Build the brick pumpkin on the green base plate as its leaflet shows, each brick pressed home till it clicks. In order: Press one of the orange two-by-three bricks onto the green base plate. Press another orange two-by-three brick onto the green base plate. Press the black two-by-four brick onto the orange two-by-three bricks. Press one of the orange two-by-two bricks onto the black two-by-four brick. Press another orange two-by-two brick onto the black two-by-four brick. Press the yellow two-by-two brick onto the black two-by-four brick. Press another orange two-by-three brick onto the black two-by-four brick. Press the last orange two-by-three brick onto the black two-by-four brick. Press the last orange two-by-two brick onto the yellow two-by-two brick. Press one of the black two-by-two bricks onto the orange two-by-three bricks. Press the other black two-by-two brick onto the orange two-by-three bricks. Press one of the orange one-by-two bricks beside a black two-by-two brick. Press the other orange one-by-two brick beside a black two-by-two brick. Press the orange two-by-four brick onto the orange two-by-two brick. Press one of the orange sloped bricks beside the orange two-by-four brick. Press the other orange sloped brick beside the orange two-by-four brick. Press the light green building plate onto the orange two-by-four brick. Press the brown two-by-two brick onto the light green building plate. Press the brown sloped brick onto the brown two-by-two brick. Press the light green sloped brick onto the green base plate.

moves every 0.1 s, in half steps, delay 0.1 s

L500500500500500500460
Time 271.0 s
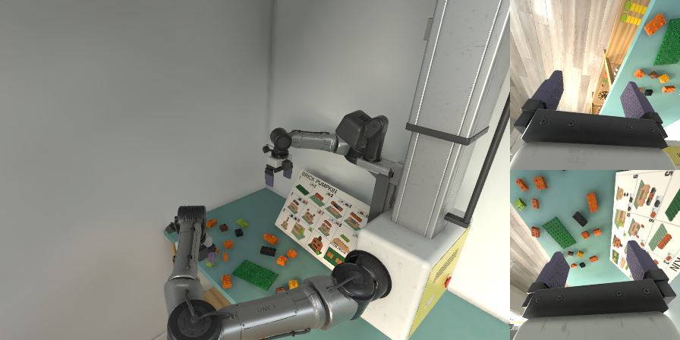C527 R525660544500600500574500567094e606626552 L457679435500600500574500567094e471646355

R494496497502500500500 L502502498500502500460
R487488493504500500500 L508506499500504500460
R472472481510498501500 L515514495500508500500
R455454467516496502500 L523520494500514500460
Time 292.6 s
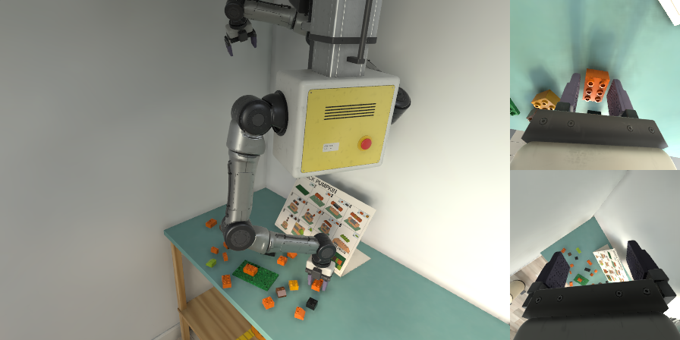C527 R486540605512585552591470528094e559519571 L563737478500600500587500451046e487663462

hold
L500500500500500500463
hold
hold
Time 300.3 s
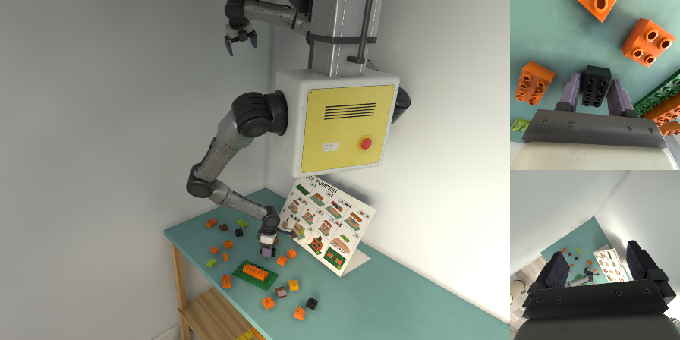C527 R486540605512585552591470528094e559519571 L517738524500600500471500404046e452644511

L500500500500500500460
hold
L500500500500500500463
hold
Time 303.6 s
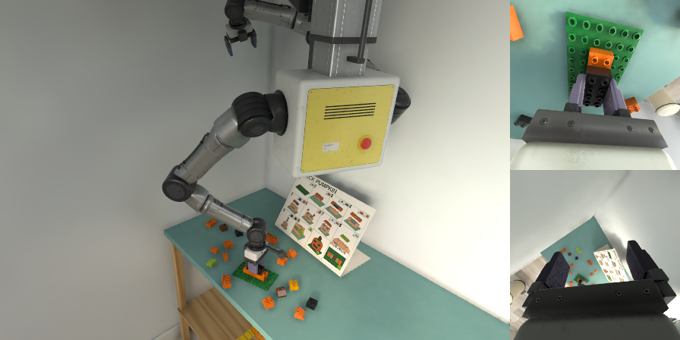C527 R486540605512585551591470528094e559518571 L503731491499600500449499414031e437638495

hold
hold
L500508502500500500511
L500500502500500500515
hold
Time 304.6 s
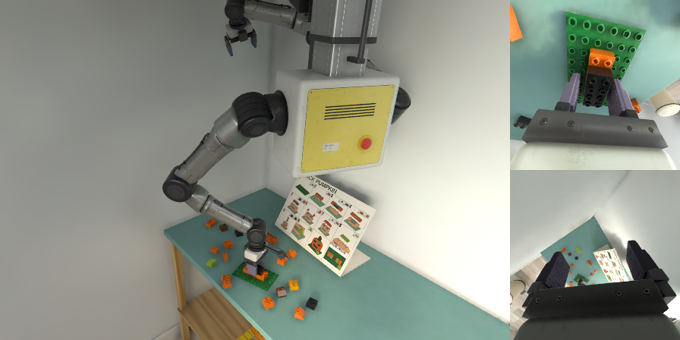C527 R486540605512585552591470528094e559519571 L503731492499600500449499414046e437638495

L500462500e485484507
L506432505e479476510
L519412514e480476516
L547422535e509496535
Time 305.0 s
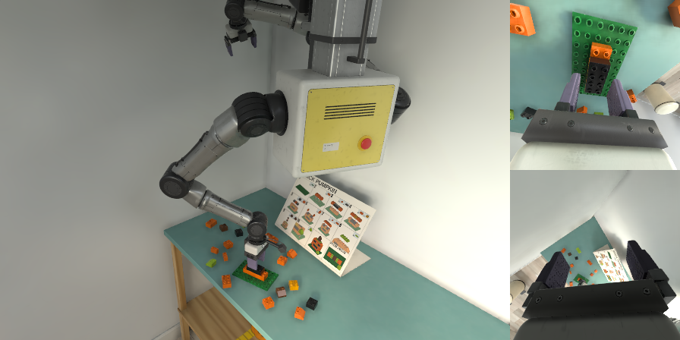C527 R486540605512585552591470528094e559519571 L504721492500600500449499414046e434636496

L577450556e543520556
L601480572e574536569
L601504572e586538567
L581542558500500500500
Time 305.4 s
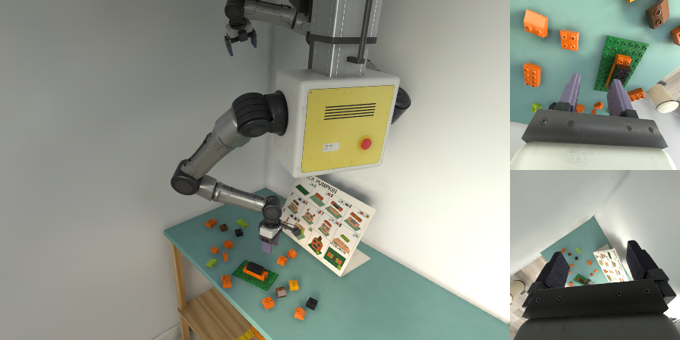C527 R486540605512585551591470528094e559519571 L520713503500600500449499414046e441638506

L556570540
L528570519
L509550507
L500524502
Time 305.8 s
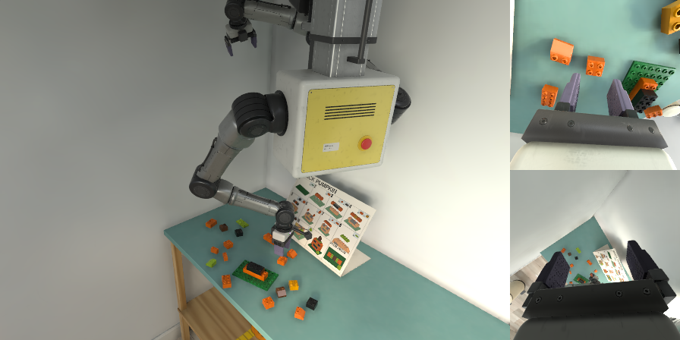C527 R486540605512585551591470528094e559519571 L530725511499600499449499414046e455645512

L498508500
hold
hold
hold
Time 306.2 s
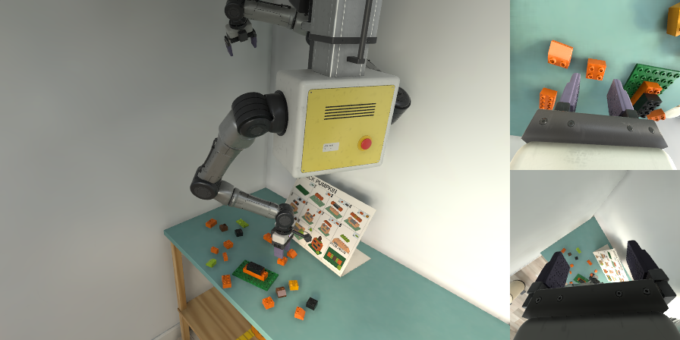C527 R486540605512585552591470528094e559519571 L530727511500600500449499414046e456646511

hold
L500510500
L500522500
L500538500500498498500
L498548500
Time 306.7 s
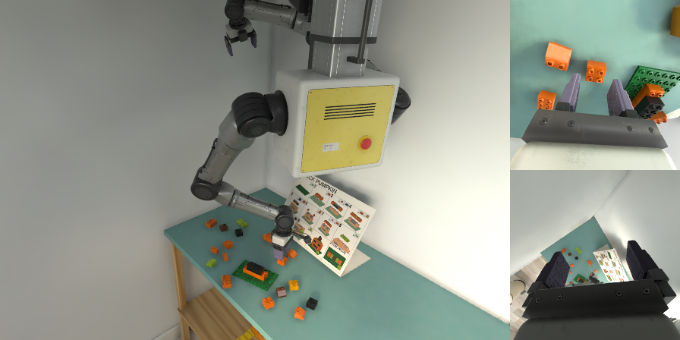C527 R486540605512585551591470528094e559519571 L530730511500600500449500414046e457646511

L498544500500498500500
L500530500
L502514500
hold
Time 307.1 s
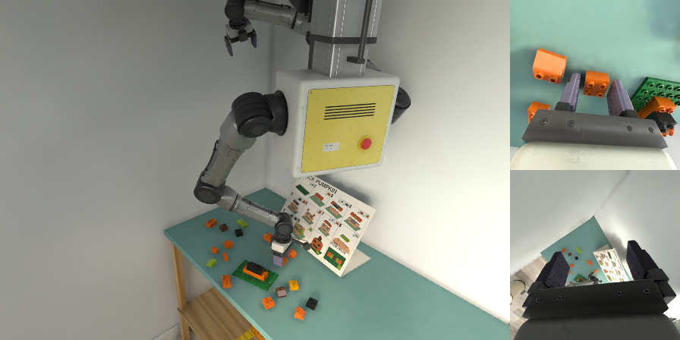C527 R486540605512585551591470528094e559519571 L530737511500600500450500414046e460649509

hold
L500500500500500500460
L500500500500500500460
L500500500500500500460
hold
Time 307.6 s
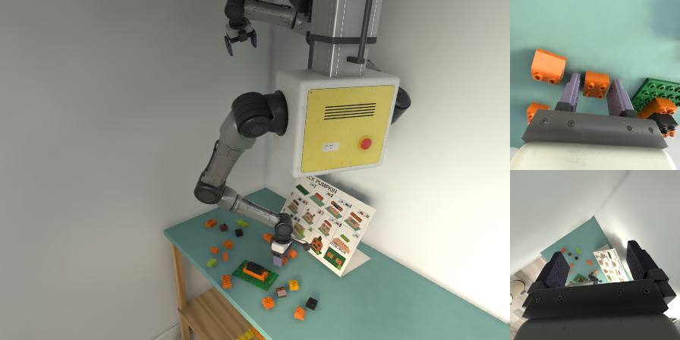C527 R486540605512585552591470528094e559519571 L530738511500600500450500414041e460649509

L500500500500500500464
hold
hold
hold
L498480500
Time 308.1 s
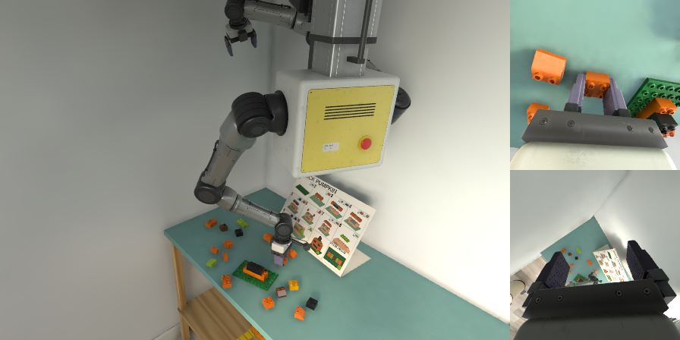C527 R486540605512585552591470528094e559519571 L530738511500600500450500414031e460649509

L492460497
L461442488e445468503
L424436477
L391442465500502500500
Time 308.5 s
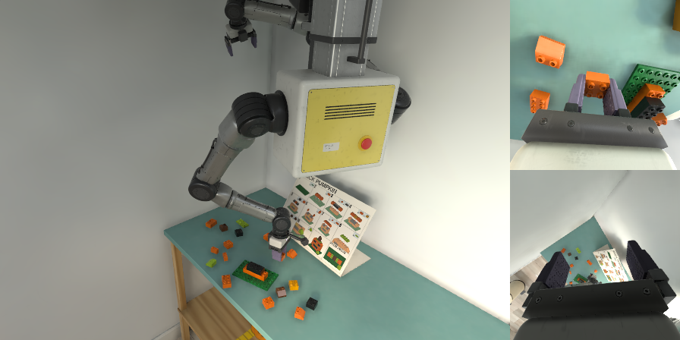C527 R486540605512585552591470528094e559519571 L525729509500600500450500414031e455646509

L375456460
L374468458
L381474462
L414494472500502500500e443450464
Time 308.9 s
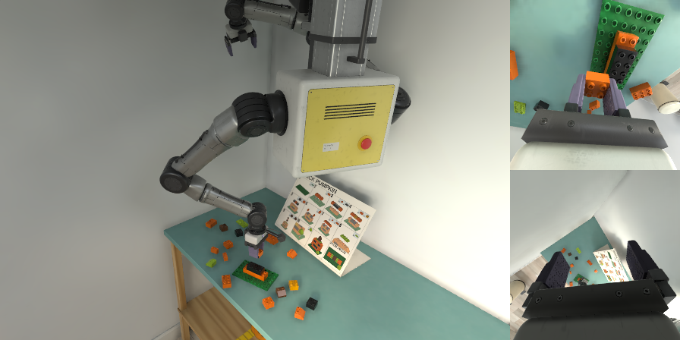C527 R486540605512585552591470528094e559519571 L501720501501600500449500414031e433633501

L451516483e477478484
L484526496e498500496
L496520498
L500512500
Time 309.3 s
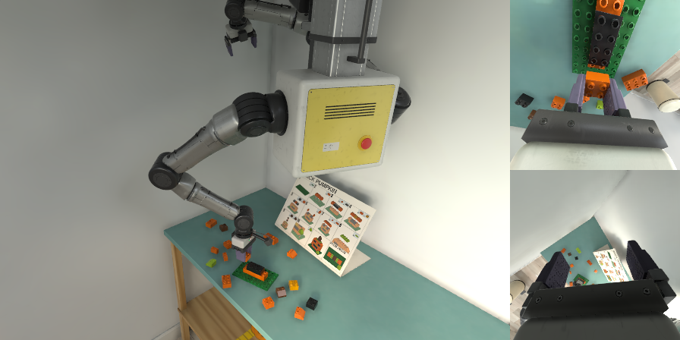C527 R486540605512585552591470528094e559518571 L491722499500600500448500414031e426627495

L500506500
L500504500
hold
hold
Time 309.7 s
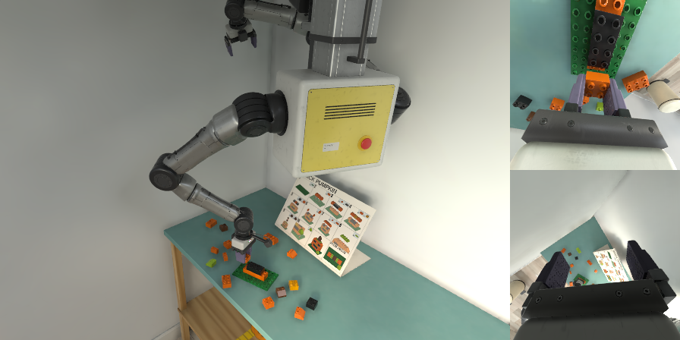C527 R486540605512585551591470528094e559519571 L491724498500600500448500414031e426628495

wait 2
L500506500
L500514500
L500520500
L500520500
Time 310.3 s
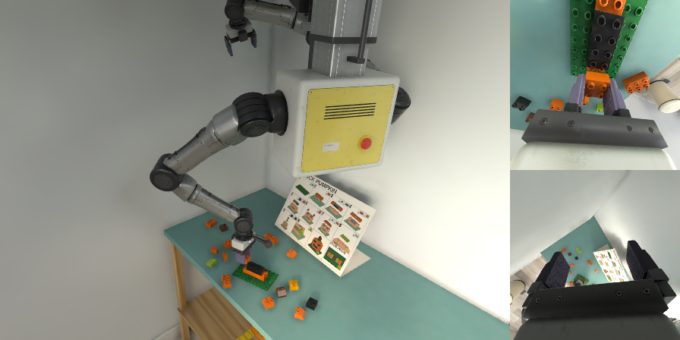C527 R486540605512585552591470528094e559519571 L491725498500600500448500414031e427628495

L502520500
L504518500
L502516500
L500514498
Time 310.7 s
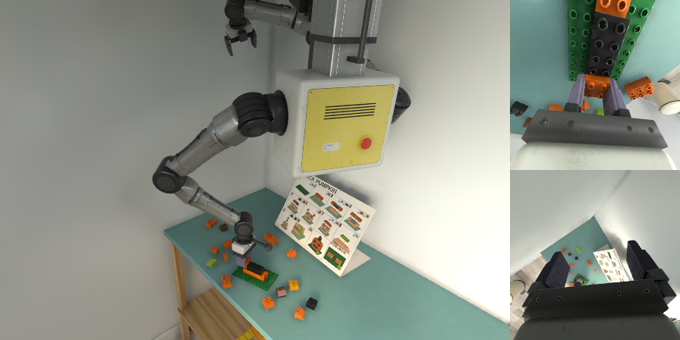C527 R486540605512585551591470528094e559519571 L492729498500600500448500414031e429630496

L498512498
L500512500
hold
hold
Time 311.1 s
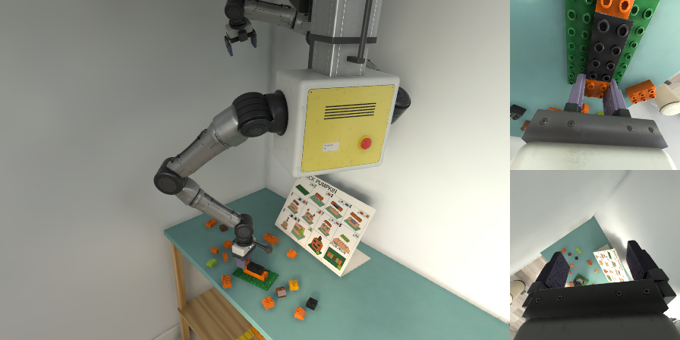C527 R486540605512585552591470528094e559518571 L492731498501600500448500414031e430631496

hold
L500504500500500500511
L500500500500500500515
hold
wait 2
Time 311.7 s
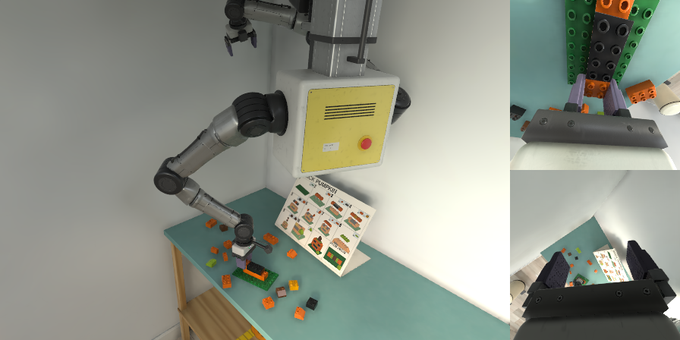C527 R486540605512585551591470528094e559519571 L492731498501600500448500414036e430631496

hold
hold
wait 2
L500482500
L500462498500498500500
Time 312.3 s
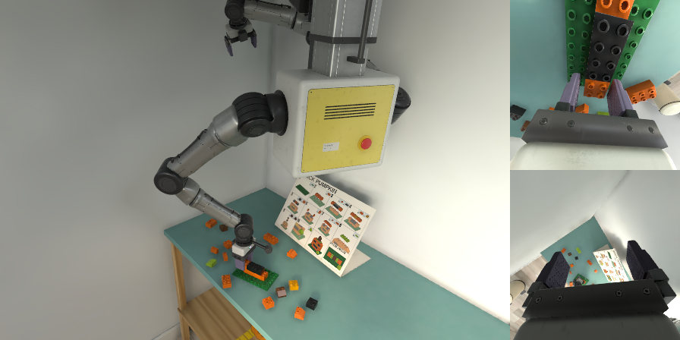C527 R486540605512585552591470528094e559519571 L492731498501600500448500414046e430631496

L503430490500486500500
L512410477500470500500
L531422445500456500500e485496450
L551452413500446502500e508526436
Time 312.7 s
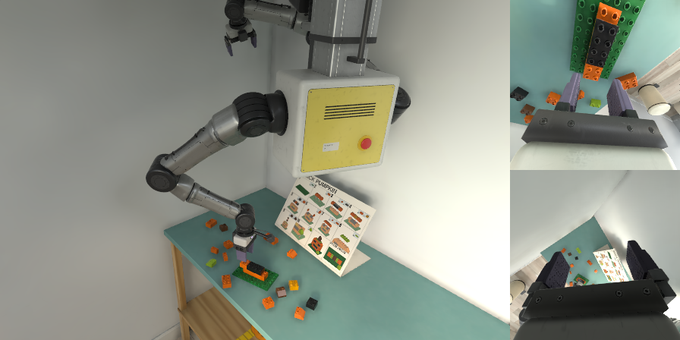C527 R486540605512585552591470528094e559519571 L493716495501600500461500408046e425627492

L565480390500438500500e528548420
L568494384500434500500e539552411
L565502386500434500500
L565510390500438500500
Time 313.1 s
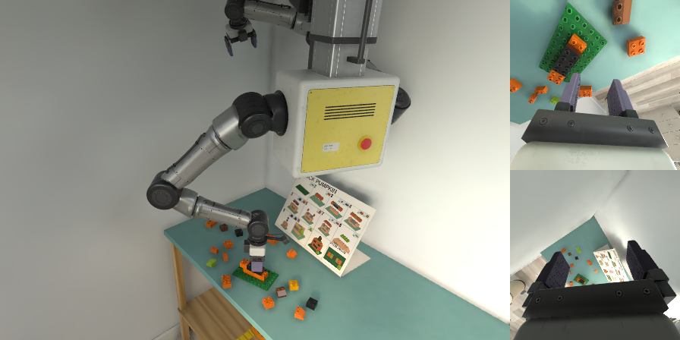C527 R486540605512585551591470528094e559519571 L506712473500600500503500400046e429634477

L555540409500446500500
L539568433500456500500
L519570470500472500500e538528480
L505552488500486500500
